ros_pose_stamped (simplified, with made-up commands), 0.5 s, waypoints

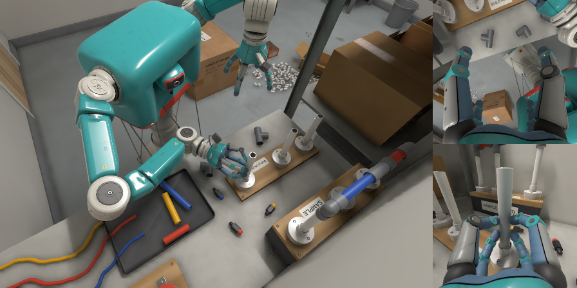R 532 -195 958, 100 4 -1, 2 -71 -71, 23, tips 0 -18 121, 19 0 122, 0 19 122, -19 0 122. L 419 -1 1116, 0 0 -100, 0 -100 0, 126, tips 0 73 123, 73 0 123, 0 -73 123, -73 0 123. Base. Camera 606 -535 1580, -26 49 -83, 86 50 3
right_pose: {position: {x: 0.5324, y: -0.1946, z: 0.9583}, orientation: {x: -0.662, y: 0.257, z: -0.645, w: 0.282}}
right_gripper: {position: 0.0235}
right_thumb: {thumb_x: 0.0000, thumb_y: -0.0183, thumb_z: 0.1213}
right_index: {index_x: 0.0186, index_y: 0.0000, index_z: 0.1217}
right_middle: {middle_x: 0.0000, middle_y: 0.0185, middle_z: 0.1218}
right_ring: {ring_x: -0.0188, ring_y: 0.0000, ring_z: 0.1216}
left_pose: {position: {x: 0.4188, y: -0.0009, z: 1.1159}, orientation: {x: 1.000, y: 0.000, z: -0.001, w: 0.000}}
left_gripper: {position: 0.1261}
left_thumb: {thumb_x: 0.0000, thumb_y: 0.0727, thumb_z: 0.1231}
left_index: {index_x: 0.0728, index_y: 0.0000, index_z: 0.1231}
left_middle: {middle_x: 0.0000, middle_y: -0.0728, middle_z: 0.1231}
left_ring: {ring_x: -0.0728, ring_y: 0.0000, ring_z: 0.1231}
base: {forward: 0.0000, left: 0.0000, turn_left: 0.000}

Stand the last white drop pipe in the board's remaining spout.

right_pose: {position: {x: 0.5312, y: -0.1951, z: 0.9568}, orientation: {x: -0.664, y: 0.258, z: -0.643, w: 0.282}}
right_gripper: {position: 0.0280}
right_thumb: {thumb_x: 0.0000, thumb_y: -0.0214, thumb_z: 0.1218}
right_index: {index_x: 0.0215, index_y: 0.0000, index_z: 0.1222}
right_middle: {middle_x: 0.0000, middle_y: 0.0213, middle_z: 0.1222}
right_ring: {ring_x: -0.0224, ring_y: 0.0000, ring_z: 0.1219}
left_pose: {position: {x: 0.4340, y: 0.0012, z: 1.0806}, orientation: {x: 0.987, y: -0.160, z: -0.002, w: 0.000}}
left_gripper: {position: 0.1006}
left_thumb: {thumb_x: 0.0000, thumb_y: 0.0565, thumb_z: 0.1226}
left_index: {index_x: 0.0549, index_y: 0.0000, index_z: 0.1227}
left_middle: {middle_x: 0.0000, middle_y: -0.0549, middle_z: 0.1227}
left_ring: {ring_x: -0.0549, ring_y: 0.0000, ring_z: 0.1227}
base: {forward: -0.0001, left: 0.0000, turn_left: 0.000}
